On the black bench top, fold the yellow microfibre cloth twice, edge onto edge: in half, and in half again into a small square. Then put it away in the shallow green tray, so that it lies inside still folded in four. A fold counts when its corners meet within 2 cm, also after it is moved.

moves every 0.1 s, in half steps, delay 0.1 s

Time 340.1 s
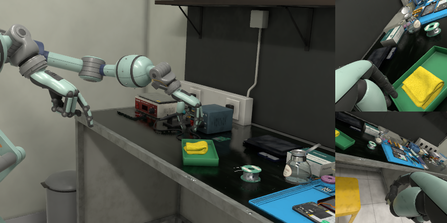C514 R438568490500600500599500488000t533578594i529609621m505540564r490538559e364529425 L523595602509600495405510530020t513475624i522436629m504444626r490457556e423555656

L497504523496536495500i500498500
L497504523498536494500
L496504521498536494500i500499500
L496504521496538495500i500502500
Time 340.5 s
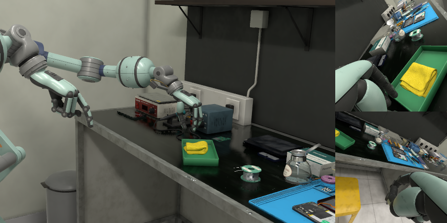C514 R438568490500600500599500488000t533578594i529609621m505540564r490538559e364529425 L524597606511599491416514553021t513475624i522435629m504444626r490457556e422556658

L494504522496538495500
L494504522498536494500i500501500
L493502520498534494500i500497501
L494502518498532494500
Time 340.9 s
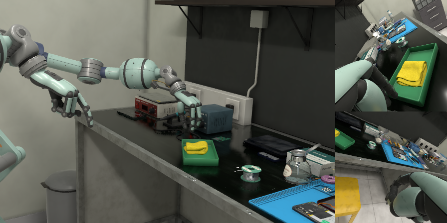C514 R438568490500600500599500488000t533578594i529609621m505540564r490538559e364529425 L524598611511598486434518573020t513475624i522437629m504444626r490457556e423557655

L495500513498524494500
L492500508498516496500i500497501
hold
L492496501500502500500
